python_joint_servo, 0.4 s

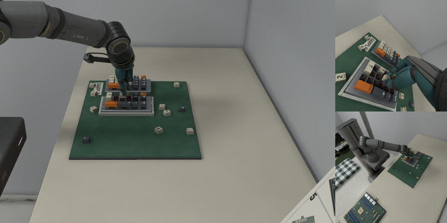R joints 38 36 68 102 -7 39 -52, 464 206 64, 1 -2 -100, 27 96 -2, 4, tips 13 27 104, 14 50 105, 6 37 53. Torso joints 424. Base. Camera 520 -911 607, 5 87 -48, 100 -4 3
arm.servo_j([0.666, 0.633, 1.185, 1.784, -0.117, 0.687, -0.911])
arm.gripper.move(0.004)
arm.move_thumb(0.013, 0.027, 0.104)
arm.move_index(0.014, 0.050, 0.105)
arm.move_middle(0.006, 0.037, 0.053)
torso.move(0.424)
base.move(0.000, 0.000, 0.000)

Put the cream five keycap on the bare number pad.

arm.servo_j([0.628, 0.776, 1.212, 1.694, -0.163, 0.839, -1.105])
arm.gripper.move(0.000)
arm.move_thumb(0.014, 0.037, 0.101)
arm.move_index(0.015, 0.040, 0.102)
